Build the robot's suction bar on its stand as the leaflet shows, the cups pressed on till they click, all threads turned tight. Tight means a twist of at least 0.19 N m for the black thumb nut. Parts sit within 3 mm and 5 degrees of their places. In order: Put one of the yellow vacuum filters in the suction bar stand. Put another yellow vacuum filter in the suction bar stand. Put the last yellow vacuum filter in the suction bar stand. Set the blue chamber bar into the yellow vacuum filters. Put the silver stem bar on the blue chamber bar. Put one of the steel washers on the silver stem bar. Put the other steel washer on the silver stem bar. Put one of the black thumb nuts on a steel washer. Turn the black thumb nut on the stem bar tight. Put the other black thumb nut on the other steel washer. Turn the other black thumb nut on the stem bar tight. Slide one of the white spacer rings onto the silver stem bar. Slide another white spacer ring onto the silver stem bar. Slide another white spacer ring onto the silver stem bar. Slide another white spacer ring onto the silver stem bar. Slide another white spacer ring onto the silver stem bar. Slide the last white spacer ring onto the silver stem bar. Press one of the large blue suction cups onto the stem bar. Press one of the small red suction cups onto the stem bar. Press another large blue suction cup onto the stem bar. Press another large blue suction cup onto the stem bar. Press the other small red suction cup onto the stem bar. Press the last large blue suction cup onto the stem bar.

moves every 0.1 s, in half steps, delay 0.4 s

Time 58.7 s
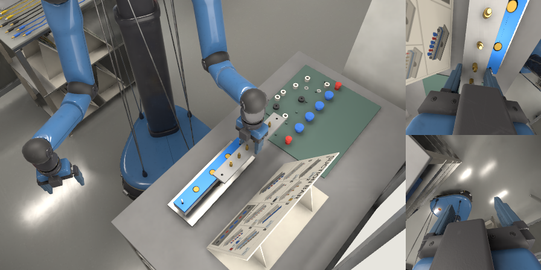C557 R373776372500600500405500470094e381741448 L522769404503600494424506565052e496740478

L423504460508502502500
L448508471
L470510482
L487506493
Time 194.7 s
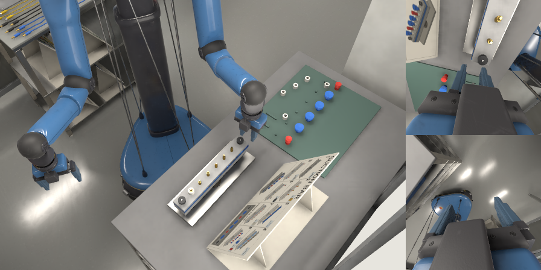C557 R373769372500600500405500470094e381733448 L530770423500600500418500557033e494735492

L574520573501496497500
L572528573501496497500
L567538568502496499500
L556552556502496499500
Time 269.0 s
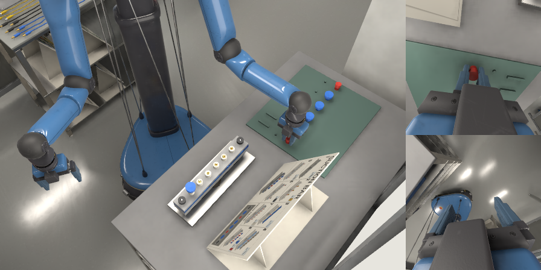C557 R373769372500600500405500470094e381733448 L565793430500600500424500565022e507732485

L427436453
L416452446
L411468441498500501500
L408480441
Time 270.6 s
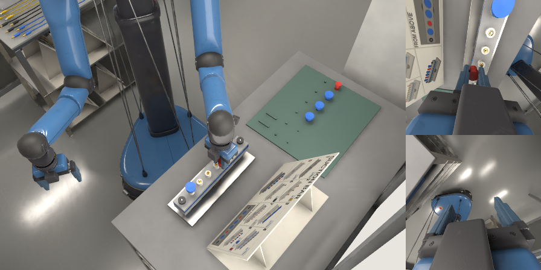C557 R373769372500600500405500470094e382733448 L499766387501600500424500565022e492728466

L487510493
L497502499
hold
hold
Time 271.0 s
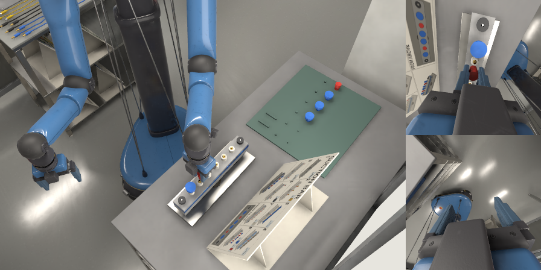C557 R373769372500600500405500470094e381733448 L485768378501600500424500565022e486723457

hold
L500504500
L500506500503502501500
L501508502
L502508499500500500500
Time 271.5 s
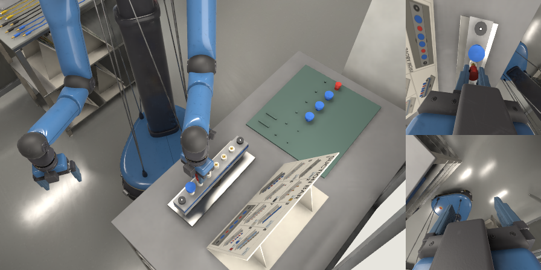C557 R373769372500600500405500470094e381733448 L484769377500600500424500565022e486723456

L500510500
L500510500
L500510500
L500510500
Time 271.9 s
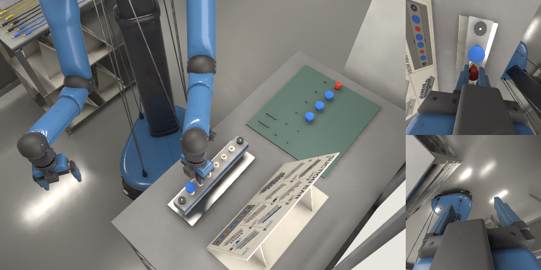C557 R373769372500600500405500470094e381733448 L484770377500600501424499565022e486723456

L501508502
L501508502
L501512502
L500500500500500500500
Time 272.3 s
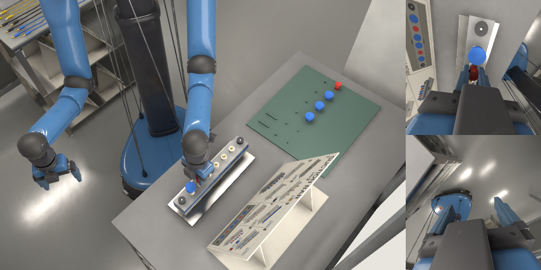C557 R373769372500600500405500470094e381733448 L484772377500600501424500565022e486723456

hold
hold
hold
hold
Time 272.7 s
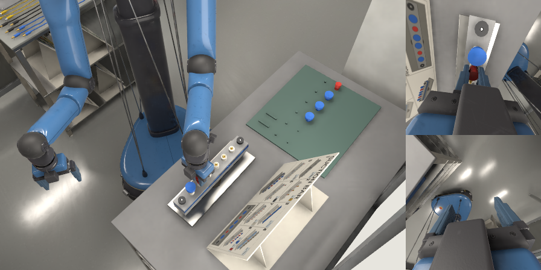C557 R373768373500600500405500470094e381733448 L484773377500600500424500565022e486723456

hold
hold
L501504502
L501510502
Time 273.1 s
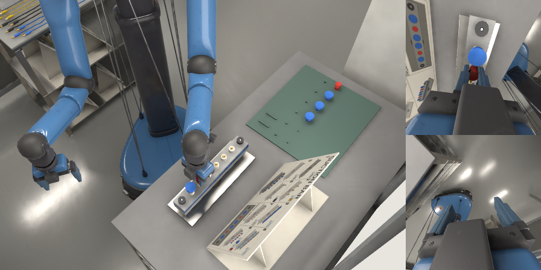C557 R373769372500600500405500470094e382733448 L484773377500600500424500565022e486723456

L501516502
L501518502
L501520502
hold
L499520503
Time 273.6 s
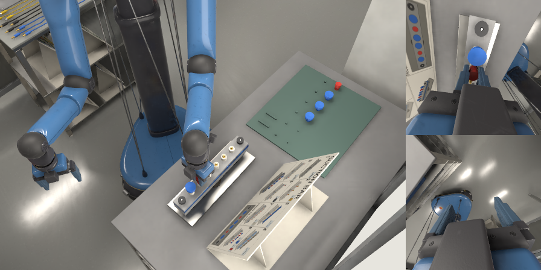C557 R373768373500600500405500470094e382733448 L484773377500600500424500565022e486723457

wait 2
L501512502
L501504502
L499498503
L498494501
L498492501
hold
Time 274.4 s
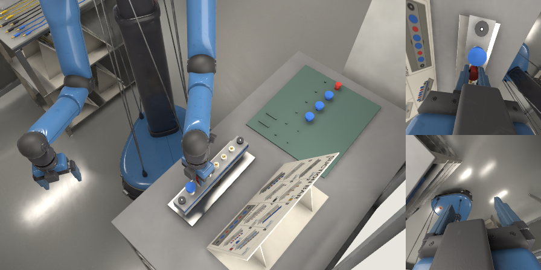C557 R373769373500600500405500470094e381733448 L484773377500600500424500565022e486723457

hold
L499498503500500500500
hold
hold
hold
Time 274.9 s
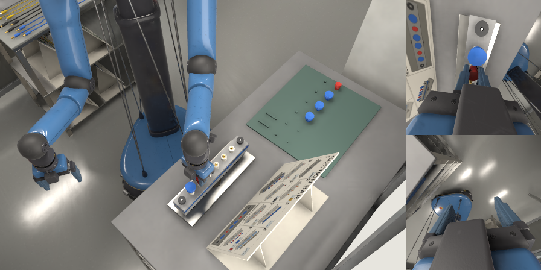C557 R373768372500600500405500470094e381733448 L484773377501600500424501565022e486723457

L500498500500500500500
hold
hold
hold
L500500500
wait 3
L500500500500500500524
hold
hold
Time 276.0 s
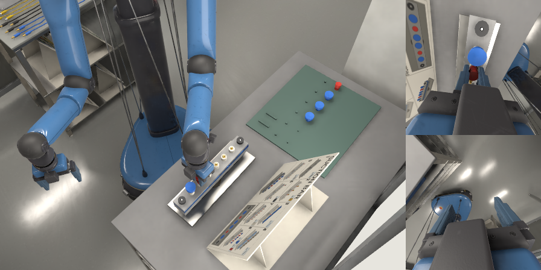C557 R373768372500600500405500470094e381733448 L484773377500600500424500565022e486723457

hold
hold
hold
L501496502
L499482503
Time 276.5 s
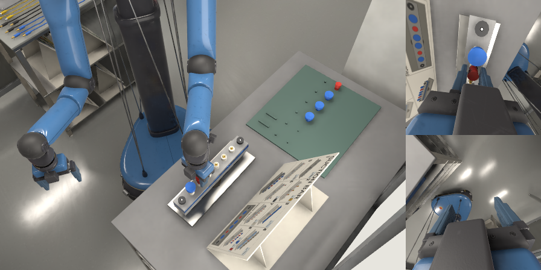C557 R373769372500600500405500470094e381733448 L484773377500600500424500565044e486723457

L501466502
L512464509
L528472521
L549482539
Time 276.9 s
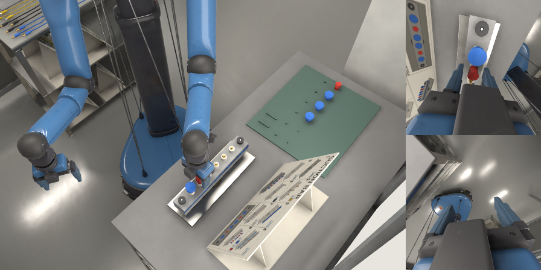C557 R373769372500600500405500470094e381733448 L484772377500600500424500565046e486723457

L570488553501500502500
L582494562
L584498566
L584500566499500498500
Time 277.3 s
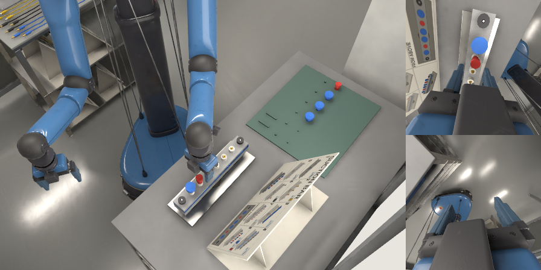C557 R373769372500600500405500470094e381733448 L488766380500600500424501565046e487724458

L585500563
L585500563496500497500
L586500565496500497500
L586500565498500496500
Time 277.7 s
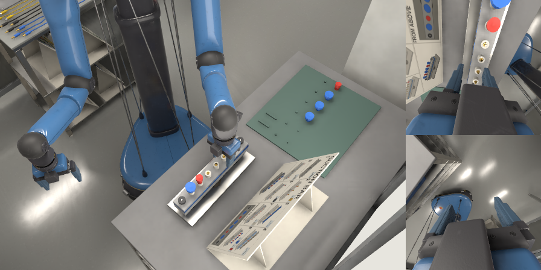C557 R373769372500600500405500470094e382733448 L508764396500600499424500565046e494730471

L586500565
L586500565501500497500
L586500565501500497500
L587500564
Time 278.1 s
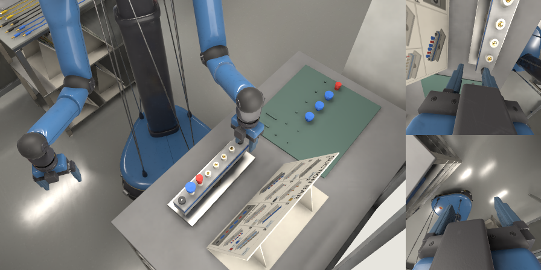C557 R373769372500600500405500470094e381733448 L527764410501600497424503565046e497733481

L587500564501500497500
L586500565
L586500565
L586500565504500498500
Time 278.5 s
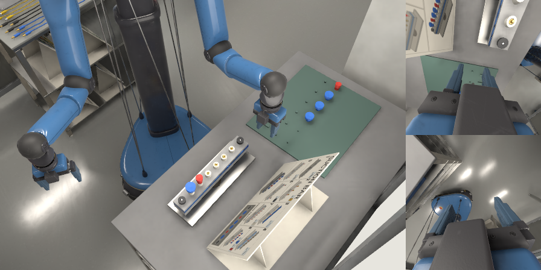C557 R373769372500600500405500470094e381733448 L543764422502600496424504565046e499733486

L586500565504500500500
L586508565505500502500
L582518562505500504500
L571540555
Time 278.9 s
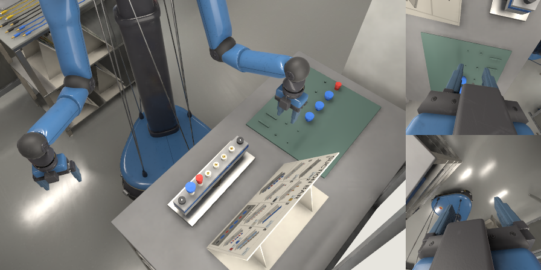C557 R373769372500600500405500470094e381733448 L564765439503600497424504565046e505733489

L560562543
L540578528502500499500
L522580515
L510566506
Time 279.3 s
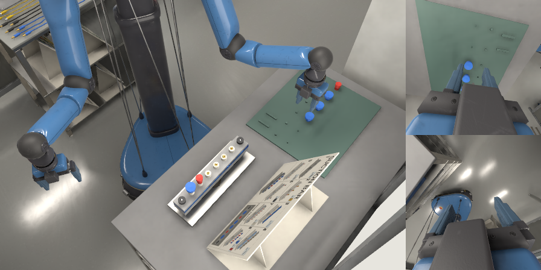C557 R373769372500600500405500470094e381733448 L582769452500600500424500565046e514731489

L503542501
L500520500
hold
hold
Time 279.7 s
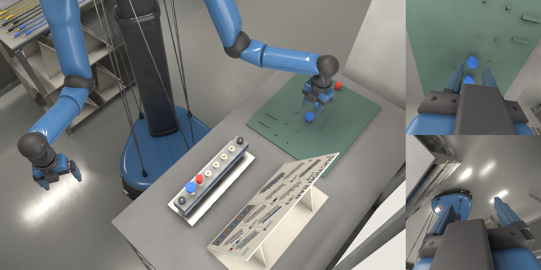C557 R373768372500600500405500470094e381733448 L588784457499600500424499565046e516730490

hold
L502510499
L502522499
L500530500
L500532500
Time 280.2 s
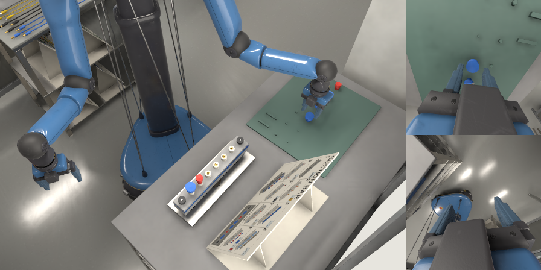C557 R373769372500600500405500470094e381733448 L588788457500600500424500565046e515730490

L500528500
L500520500
L498510501
hold
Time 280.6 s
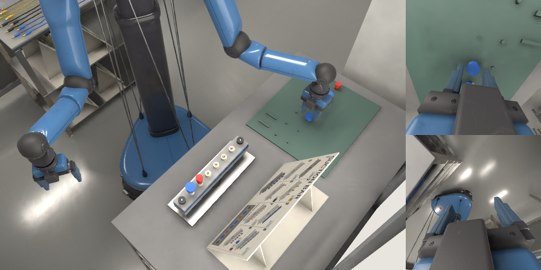C557 R373769372500600500405500470094e381733448 L588792456500600500424500565046e516730490

L500500500
L500500500500500500460
L500500500500500500460
L500498500500500500460
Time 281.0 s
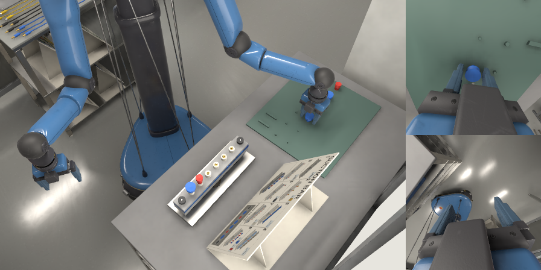C557 R373769372500600500405500470094e381733448 L588797456500600500424500565046e516730490

hold
L500500500500500500460
hold
hold
hold
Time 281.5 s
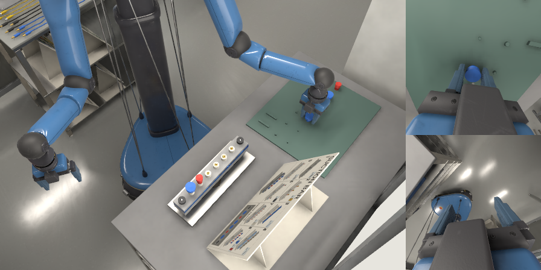C557 R373769372500600500405500470094e381733448 L588797456500600500424500565033e516730490

L500482500
L497458499
L492432493
L481414485
L462412473
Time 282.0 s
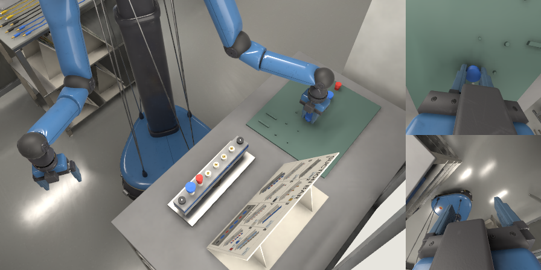C557 R373769372500600500405500470094e381733448 L588795456500600500424500565032e516730490

L444420460
L428438448
L420454441
L415466437497500499500
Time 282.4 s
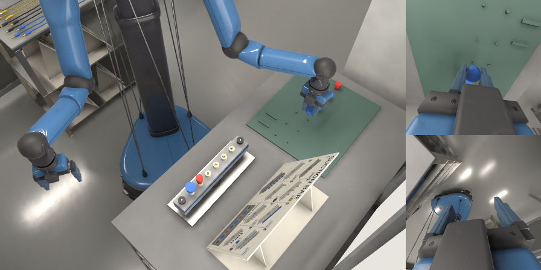C557 R373768372500600500405500470094e382733448 L585781454501600500424500565032e514731490

L413476436496500497500
L412486434495500498500
L411492432
L411496432
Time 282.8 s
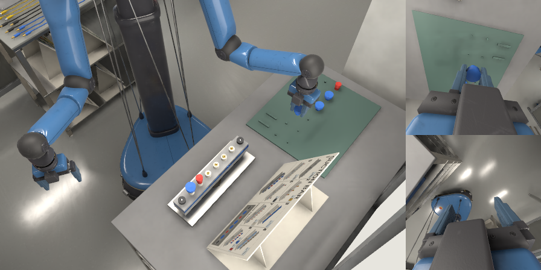C557 R373769372500600500405500470094e381733448 L569768442501600500424501565032e508732489

L409500433498500501500
L410500435
L409500433499500503500
L409500433
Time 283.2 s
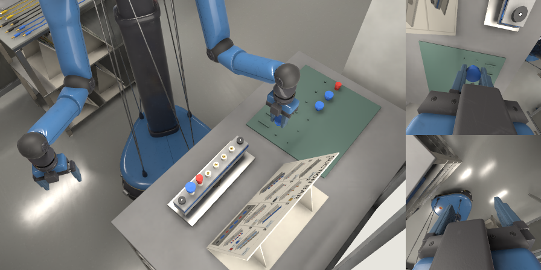C557 R373769372500600500405500470094e382733448 L550765428503600498424503565032e501734488

L409500433
L409500433502498504500
L410500435505500504500
L410500435
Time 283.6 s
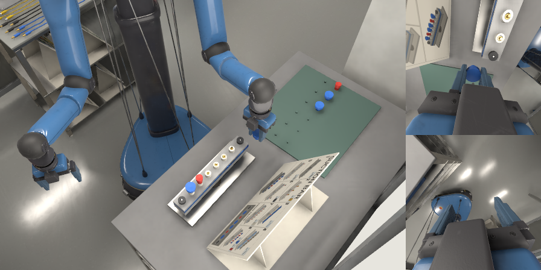C557 R373769372500600500405500470094e382733448 L530765414502600498424503565032e497733484

L412500434501500502500
L415504437
L424508444
L447512461
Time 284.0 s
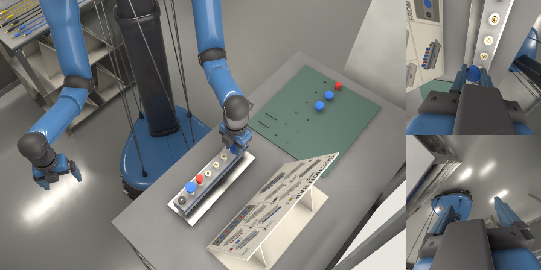C557 R373769372500600500405500470094e382733448 L508765398501600500424500565032e493730473

L470514478
hold
L497502499
hold
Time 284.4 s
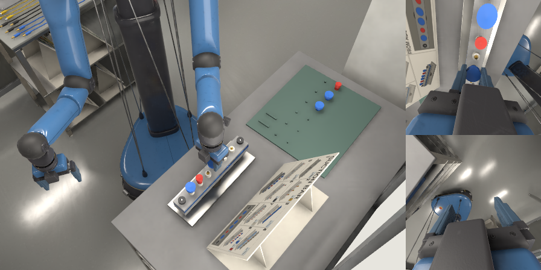C557 R373769372500600500405500470094e382733448 L493767387501600501424500565032e490727465

hold
hold
L499502498
L499506498
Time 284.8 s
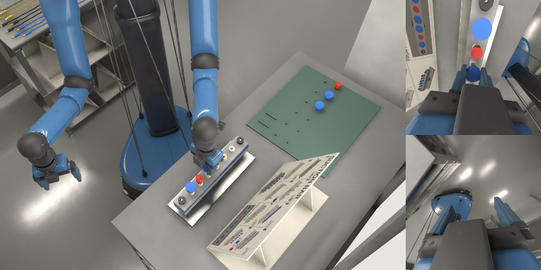C557 R373769372500600500405500470094e381733448 L491768385500600500424500565032e488727463

L500508500
L501510502
L501510502
L500510500
L500510500
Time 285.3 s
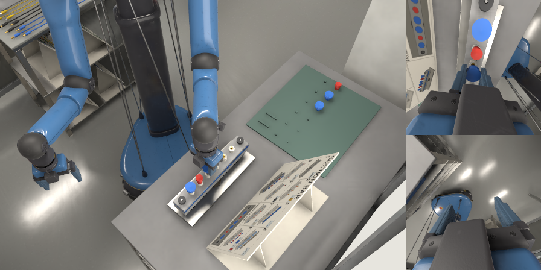C557 R373769372500600500405500470094e381733448 L491769385500600500424500565032e488727463

L500510500
L500508500
L500508500
L500512500
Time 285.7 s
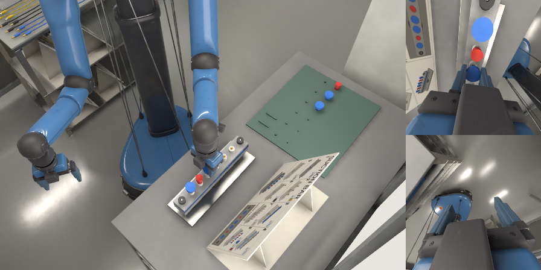C557 R373769372500600500405500470094e381733448 L491771385500600500424500565032e488727464

L500500500
hold
hold
hold
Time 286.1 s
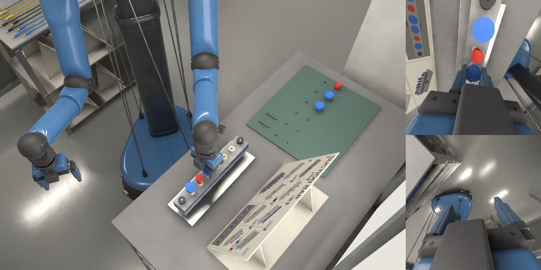C557 R373768373500600500405500470094e382733448 L491773385500600500424500565032e488727464

hold
hold
hold
L500504500
